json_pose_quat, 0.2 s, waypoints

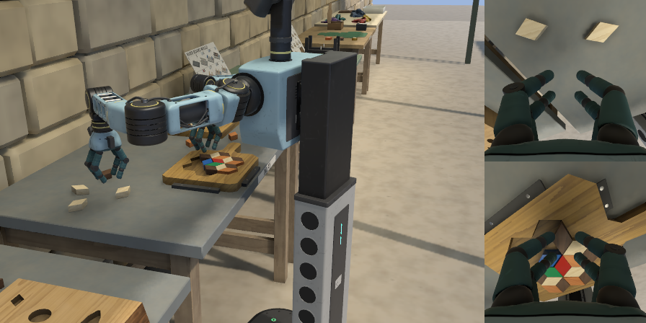R 380 -51 72, 0 0 -100, -24 -97 0, 28, tips 19 -22 131, 19 22 131, -19 22 131, -19 -22 131. L 393 391 114, 0 0 -100, -29 -96 0, 32, tips 18 24 132, 19 -24 131, -19 -24 131, -19 23 131. Base. Camera -699 1342 672, 52 -78 -35, -84 -55 -1
{"right": {"position": [0.380, -0.051, 0.072], "rotation": [0.001, 0.993, -0.121, -0.001], "gripper": 0.028, "thumb": [0.019, -0.022, 0.131], "index": [0.019, 0.022, 0.131], "middle": [-0.019, 0.022, 0.131], "ring": [-0.019, -0.022, 0.131]}, "left": {"position": [0.393, 0.391, 0.114], "rotation": [0.002, 0.989, -0.147, 0.000], "gripper": 0.032, "thumb": [0.018, 0.024, 0.132], "index": [0.019, -0.024, 0.131], "middle": [-0.019, -0.024, 0.131], "ring": [-0.019, 0.023, 0.131]}, "base": [0.000, 0.000, 0.000]}

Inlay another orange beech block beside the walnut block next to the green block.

{"right": {"position": [0.387, -0.093, 0.091], "rotation": [0.002, 0.998, -0.062, -0.002]}, "left": {"rotation": [0.001, 0.989, -0.147, 0.000], "index": [0.019, -0.025, 0.131]}}
